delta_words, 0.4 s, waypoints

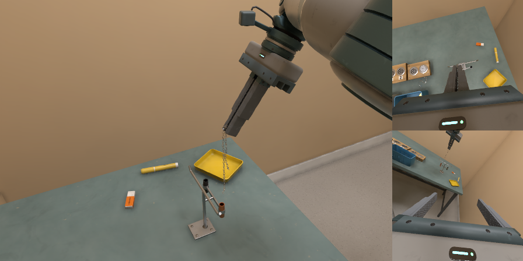R 661 316 848, -92 37 -13, -29 -40 87, 128. L 56 329 504, -49 86 -16, -31 0 95, 3. Camera 1493, -3 55 83, 100 5 0

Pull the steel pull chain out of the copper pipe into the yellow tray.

R right 0 tipaway 0 L right 2 down 45 away 157 cw 14 tipleft 2 close 3
